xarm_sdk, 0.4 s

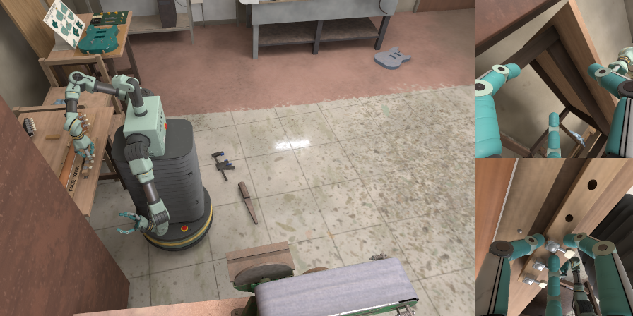R 380 39 895, 0 0 -100, -100 -1 0, 32, tips 0 -24 147, 21 12 147, -21 12 147. L 225 321 629, 82 -1 57, -57 -6 82, 104, tips 0 60 146, 52 -30 147, -52 -30 147. Base. Camera -398 1419 2339, -4 -66 -75, -100 9 -3
right.set_servo_cartesian([380.3, 38.8, 894.9, -179.9, 0.0, -89.5])
right.set_gripper_position(191)
right.move_thumb(0.0, -24.3, 146.9)
right.move_index(20.7, 12.1, 146.6)
right.move_middle(-20.5, 11.8, 146.7)
left.set_servo_cartesian([225.3, 320.9, 628.8, 55.5, -3.3, 91.4])
left.set_gripper_position(621)
left.move_thumb(0.0, 60.0, 146.5)
left.move_index(51.9, -30.0, 146.6)
left.move_middle(-51.7, -29.9, 146.6)
base.move(0.0, 0.0, 0.0)

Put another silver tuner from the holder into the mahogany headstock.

right.set_servo_cartesian([380.5, 39.0, 894.7, -179.9, -0.1, -89.4])
right.set_gripper_position(127)
right.move_thumb(0.0, -17.7, 146.9)
right.move_index(16.7, 9.6, 146.6)
right.move_middle(-16.5, 9.8, 146.6)
left.set_servo_cartesian([225.4, 321.0, 628.7, 55.6, -3.3, 91.4])
left.set_gripper_position(625)
left.move_thumb(0.0, 59.8, 146.5)
left.move_index(52.2, -30.1, 146.6)
left.move_middle(-52.0, -30.0, 146.6)
base.move(0.1, 0.0, 0.0)
